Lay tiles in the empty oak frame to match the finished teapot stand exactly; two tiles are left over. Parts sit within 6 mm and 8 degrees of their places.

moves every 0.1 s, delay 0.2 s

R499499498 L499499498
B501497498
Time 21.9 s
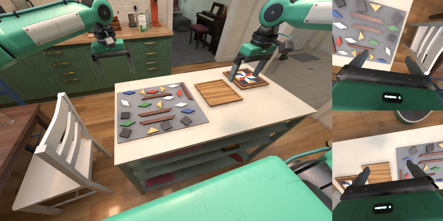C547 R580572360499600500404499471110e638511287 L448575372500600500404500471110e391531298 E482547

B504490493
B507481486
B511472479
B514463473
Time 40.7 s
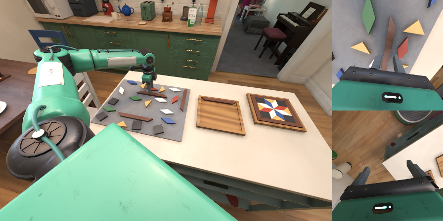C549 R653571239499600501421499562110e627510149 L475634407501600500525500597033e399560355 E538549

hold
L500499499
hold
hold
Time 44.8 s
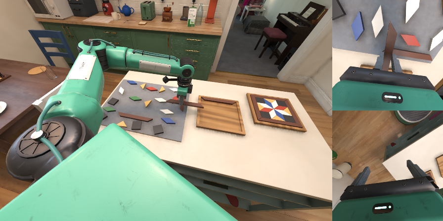C549 R653571239499600500421499562110e627510149 L525629371500600500524500597022e431558369 E538549

L544499470e549498504
L544499470
L543500470
L540502471
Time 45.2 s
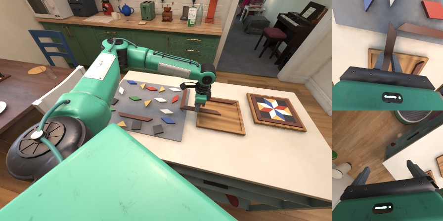C549 R653571239499600500421499562110e626509149 L545629358500600500524500597022e451558371 E538549

L537506473
L530509479e537507493
L522511484e527505494
L513512490500499499500
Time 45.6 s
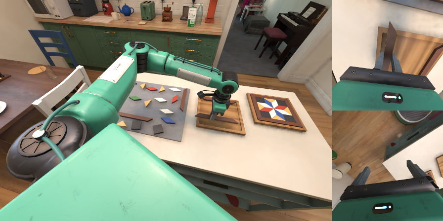C549 R653570239499600501421499562110e626510149 L561630347500600500524500597022e471561370 E538549

L507511494
L503505497
hold
hold
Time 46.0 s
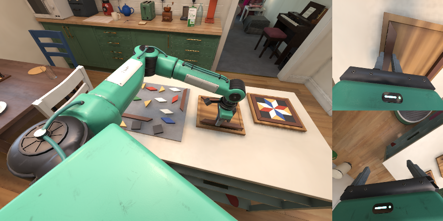C549 R653571239499600501421499562110e626510149 L568636342500600500523500597022e479563368 E538549

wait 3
L498499501
L497499501
hold
hold
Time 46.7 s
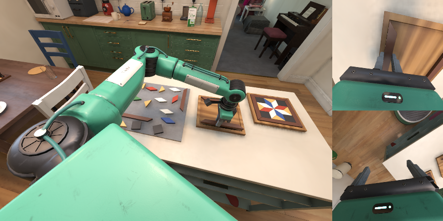C549 R653571239499600501421499562110e626510149 L568636341501600500523500597022e480564367 E538549

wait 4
L499500500
L499501500
L499503500
L499504500
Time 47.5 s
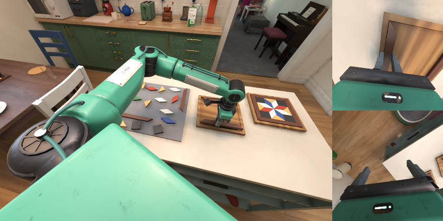C549 R653571239499600501421499562110e626510149 L568637342501600500523500597022e479564367 E538549

L498504500
L498504500
L499504500
hold
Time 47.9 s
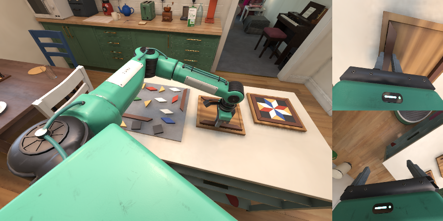C549 R653571239499600501421499562110e626510149 L568639342501600500523500597022e480565367 E538549

hold
hold
L498500499
L498501498
L498501498
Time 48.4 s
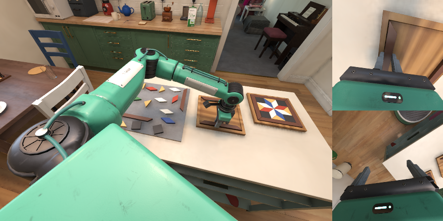C549 R653571239499600501421499562110e626510149 L568640342501600500523500597022e480566367 E538549

L498500499500501500510
L499499499500501500507
L499499499
hold
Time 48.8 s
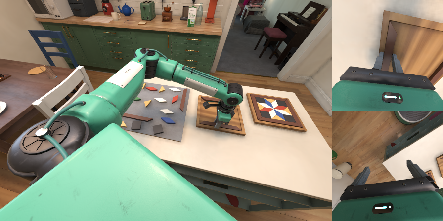C549 R653571239499600501421499562110e626510149 L568641341501600500524500597030e480566367 E538549

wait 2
L498494500
L497487500500500500504
L489480501
L479478502
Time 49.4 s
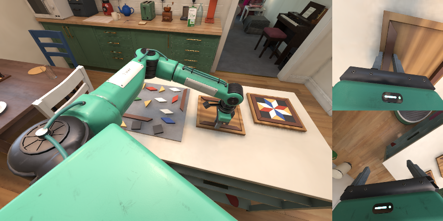C549 R653571239499600501421499562110e626510149 L568640341500600500524500597029e480566367 E538549

L466483504e469489507
L457489506e461491507
L452494507e454494506
L449497507e450497504
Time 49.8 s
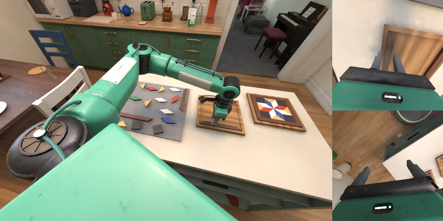C549 R653571239499600501421499562110e626510149 L559632342501600500524500597033e471562370 E538549

L449498507e449497501
L448499507
L447499507
L446500506
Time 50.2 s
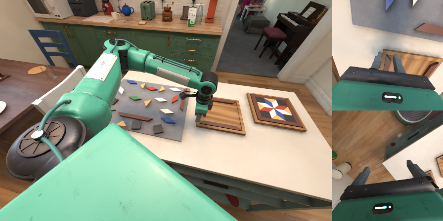C549 R653570239499600501421499562110e626510149 L539630346501600500524500597033e449559371 E538549

L447500507
L448500507
L448500507e448496481
L448499506
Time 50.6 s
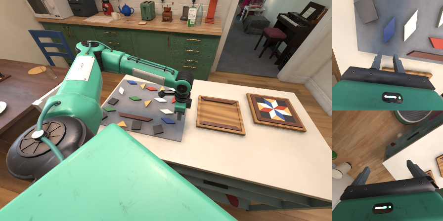C549 R653571239499600501421499562110e627510149 L516630349501600500524499597033e425560367 E538549

L448499506
L448500507
L448500507
L448500506500501501500
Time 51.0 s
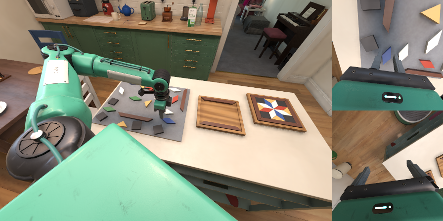C549 R653571239499600501421499562110e627510149 L494631352501600500524500597033e401559357 E538549

L448500507
L449500506
L452502506
L456504505
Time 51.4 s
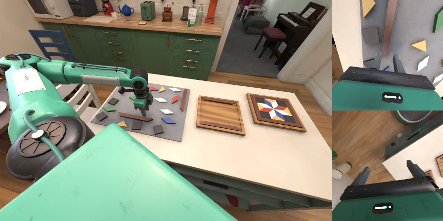C549 R653571239499600501421499562110e627510150 L471631356500600500525500597033e380559340 E538549

L464507504e480501468
L472508504e487503477
L481509503
L489508501
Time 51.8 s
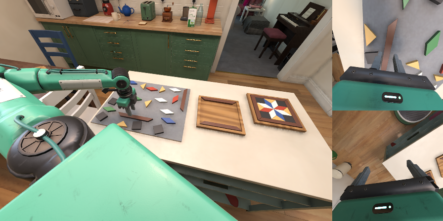C549 R653571239499600501421499562110e627510150 L452633359500600500525500597033e368559323 E538549

L495505499
hold
hold
hold
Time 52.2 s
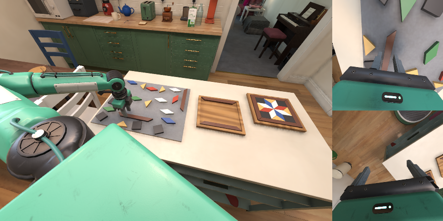C549 R653571239499600500421499562110e627510150 L447636360500600500525500597033e365560319 E538549

hold
hold
L501499499
hold
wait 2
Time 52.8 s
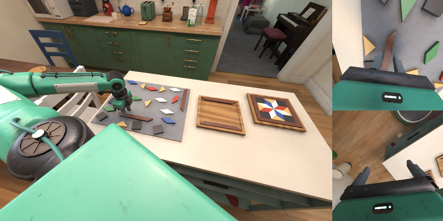C549 R653571239499600501421499562110e627510150 L447636360500600500525500597033e365560319 E538549

L500505499
L500511499
L499513500
L499511500
L499507499
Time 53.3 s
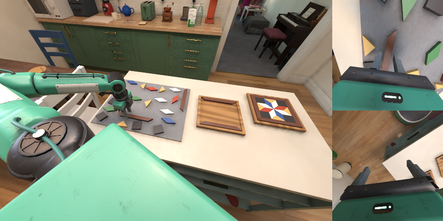C549 R653571239499600501421499562110e627510150 L447639359500600500525500597033e366559320 E538549

hold
L500500499
L500500499500500500467
hold
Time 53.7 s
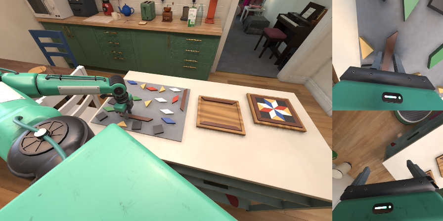C549 R653571239499600501421499562110e627510150 L447642360500600500525500597033e366559321 E538549

hold
hold
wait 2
L499490499
L501481499501499500500
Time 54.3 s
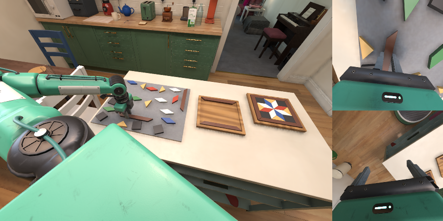C549 R653571239499600501421499562110e627510150 L447642360500600500525500597022e367559321 E538549

L510475499501494500500
L519474500500488500500
L530479501500484500500
L539486500499482499500
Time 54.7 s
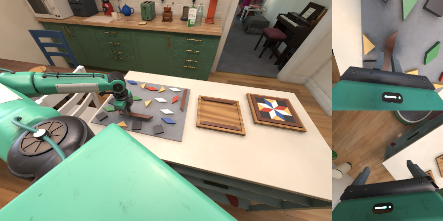C549 R653571239499600501421499562110e627510150 L449636359500600501521499598022e367559321 E538549

L545492500500482499500
L548496501500482500500
L549498500500482500500
L549498500500482499500e543497540
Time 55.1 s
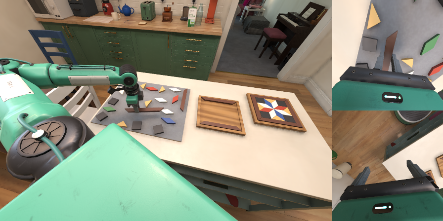C549 R653571239499600500421499562110e627510150 L465629360500600501495499600022e376559335 E538549

L549498500500481499500e544496537
L549499500500481499500e546497535
L549499500500482499500e548499530
L548498500500482499500e548499526
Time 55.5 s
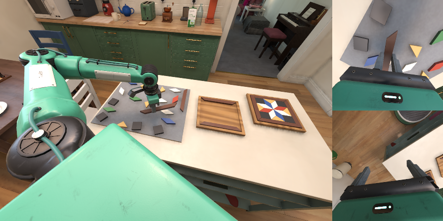C549 R653572239499600500421499562110e627510150 L486630360499600500468500595022e395559352 E538549

L549498500501481499500
L549499500501481500500
L548499500500482499500
L549499500500482499500
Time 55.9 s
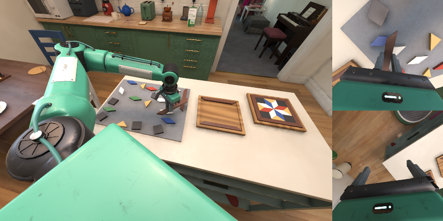C549 R653571239499600500421499562110e627510149 L505629360500600500445500584022e416558364 E538549

L548499501500482499500e550500511
L548500501500482499500e551500507
L545502500501482499500e547502505
L541505500501482499500
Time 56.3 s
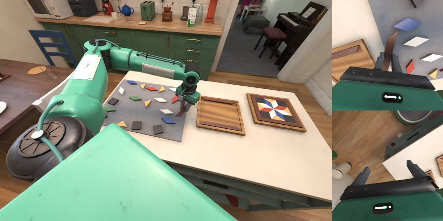C549 R653571239499600500421499562110e627510149 L529629360499600500422500563022e438559370 E538549

L533509501500482499500
L525511500500482499500
L516512500501486500500
L508511500501492500500
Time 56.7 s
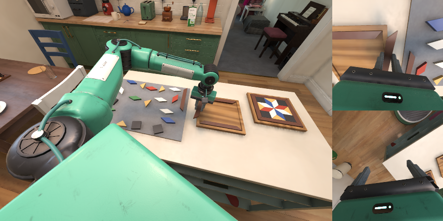C549 R653570239499600501421499562110e626509149 L547631361500600500408500539022e456560371 E538549

L502507500
hold
L499498500500500499500
hold
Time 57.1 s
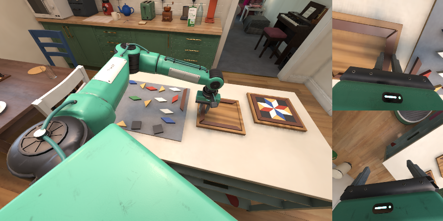C549 R653570239499600501421499562110e626509149 L553636360500600500403500525022e461563371 E538549

hold
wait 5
L498499500
hold
L498499500
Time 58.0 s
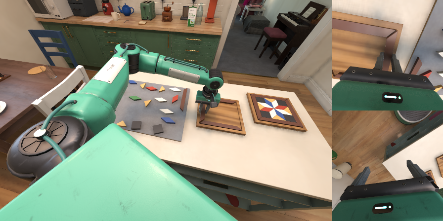C549 R653570239499600501421499562110e626509149 L553636360500600500403500525022e461563371 E538549

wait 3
L499500500
L499502500
L499503500
L499503500
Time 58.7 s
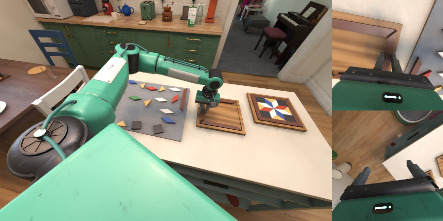C549 R653570239499600501421499562110e626509149 L552636361500600500403500525022e461563371 E538549

L500502499
L501502499
L500503500
L499503500
